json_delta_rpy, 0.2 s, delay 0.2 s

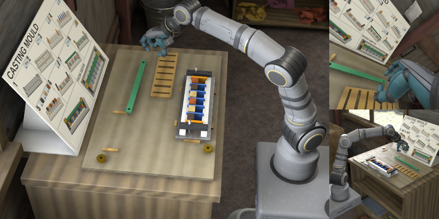R 518 -175 148, 2 1 -100, 87 -49 1, 16, tips 13 19 91, 14 60 91, 5 37 62. Base. Camera 348 1082 1112, 8 -72 -69, -99 -10 -1

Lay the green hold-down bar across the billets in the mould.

{"arm": {"position": {"x": 18.0, "y": 1.0, "z": -11.7}, "rotation": {"roll": 0.0, "pitch": -0.2, "yaw": 8.2}, "grip": 0.21}}
